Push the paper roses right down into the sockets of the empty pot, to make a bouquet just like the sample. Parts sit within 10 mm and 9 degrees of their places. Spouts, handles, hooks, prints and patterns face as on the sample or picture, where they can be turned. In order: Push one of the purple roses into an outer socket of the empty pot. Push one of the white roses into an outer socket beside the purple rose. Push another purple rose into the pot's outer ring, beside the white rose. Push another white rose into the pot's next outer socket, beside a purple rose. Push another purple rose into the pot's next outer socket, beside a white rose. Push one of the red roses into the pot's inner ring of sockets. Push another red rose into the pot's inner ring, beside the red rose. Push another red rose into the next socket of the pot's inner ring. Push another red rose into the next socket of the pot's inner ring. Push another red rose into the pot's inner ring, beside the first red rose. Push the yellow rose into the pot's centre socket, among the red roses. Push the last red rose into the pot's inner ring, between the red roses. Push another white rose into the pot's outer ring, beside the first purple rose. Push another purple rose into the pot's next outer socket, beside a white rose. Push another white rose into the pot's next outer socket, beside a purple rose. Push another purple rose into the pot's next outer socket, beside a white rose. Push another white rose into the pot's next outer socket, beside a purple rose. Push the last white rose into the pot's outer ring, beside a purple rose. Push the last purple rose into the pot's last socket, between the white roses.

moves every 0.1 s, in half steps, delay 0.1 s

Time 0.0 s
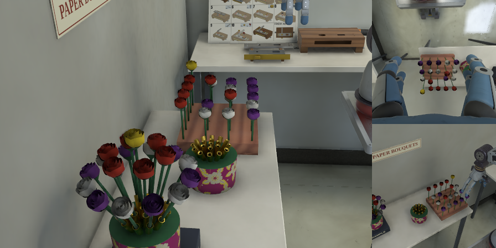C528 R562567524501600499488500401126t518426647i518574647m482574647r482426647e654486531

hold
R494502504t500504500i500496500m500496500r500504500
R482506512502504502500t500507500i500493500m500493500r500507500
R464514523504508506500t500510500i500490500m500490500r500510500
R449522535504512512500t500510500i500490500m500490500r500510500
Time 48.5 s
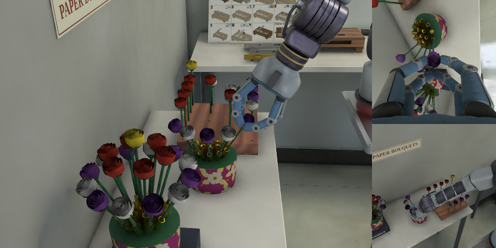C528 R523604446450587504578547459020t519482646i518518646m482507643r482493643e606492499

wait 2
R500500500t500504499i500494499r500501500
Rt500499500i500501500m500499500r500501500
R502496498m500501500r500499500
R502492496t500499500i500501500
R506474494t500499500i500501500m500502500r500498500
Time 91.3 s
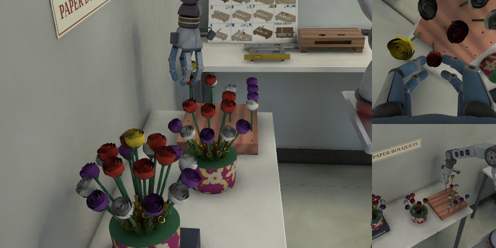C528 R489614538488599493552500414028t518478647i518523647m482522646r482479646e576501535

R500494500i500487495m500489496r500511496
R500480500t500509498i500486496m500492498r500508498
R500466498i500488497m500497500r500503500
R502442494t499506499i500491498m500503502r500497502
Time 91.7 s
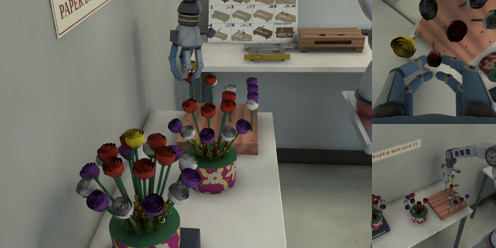C528 R489612538488599493552500414024t519481646i518521646m482510643r482490642e577501535

R500424480498502498500t499504499i500494499m500506502r500494502
R499422452496506496500t500502499i500496499m500506502r500493502
R497434424496508492500i501497499m500505501
R496446404496510490500t500501499i501498499m500504501r500496501
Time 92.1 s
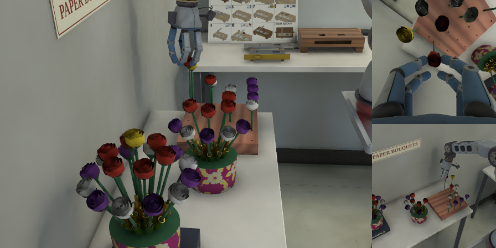C528 R489598531490599492549498413024t518481646i518521646m482515645r482485645e582498533

R494456398494512490500t500501500m500504501r500497501
R496464394492514490500i501499500r500497501
R496468394492514488500t500501500i501499500
R498472394494514488500i501499500
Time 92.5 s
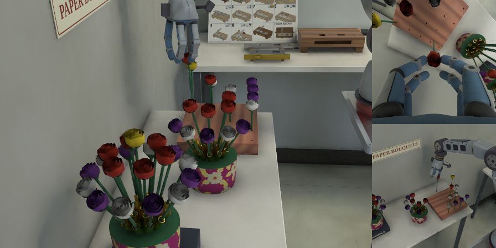C528 R488589510496599489541491409025t518481647i518521646m482519646r482481646e581498526

R498476392494514488500m500501500r500499500
R498480390492512490500r500499500
R498488392492512490500m500501500
R502498400494510492500i501499500
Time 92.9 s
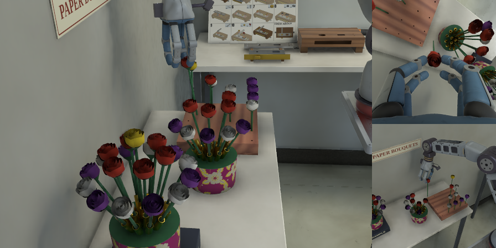C528 R487584488503599484532484406025t518481647i518521647m482520646r482480646e577501518

R502510414496508494500i501499500
R505522442498504496500
R505528470498502498500
R506522488
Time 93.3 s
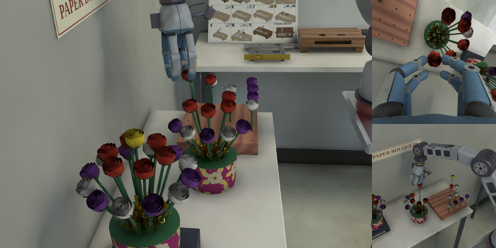C528 R488587473506598483526482405025t518481647i518522647m482521646r482480646e574505511

R502512496
R500504500
hold
hold
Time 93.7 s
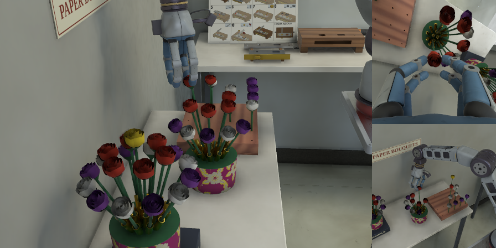C528 R489589472506598482526481405025t518481647i518522647m482521646r482480646e573505510

hold
R496504502496500496500
R494508502494500494500
R494512502494500496500
R500510498
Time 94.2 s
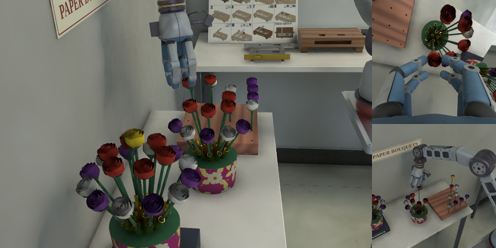C528 R488590472508597479525478406025t518481647i518522647m482521646r482480646e572506511

R502512498
R502510498
R502508500
hold
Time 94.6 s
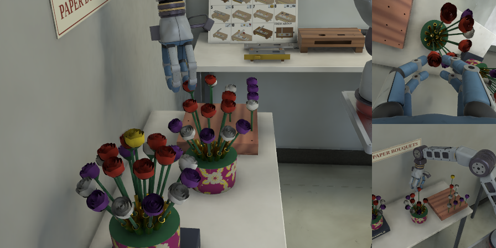C528 R488592472508597478525477406025t518481647i518522647m482521646r482480646e571506511

hold
R500500498
hold
hold
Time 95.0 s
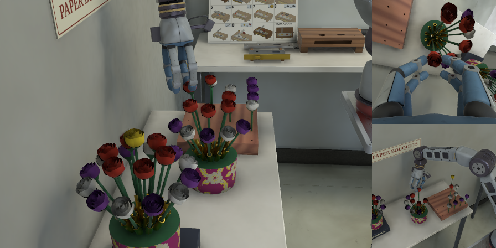C528 R489592472508597478525477406025t518481647i518522647m482521646r482480646e571506511

R500502500i501496499m500499500r500501500
R500504500t500505498i501491497m500493498r500507498
R502506500t500509497i501486495m500488496r500512496
R502508500i501486495
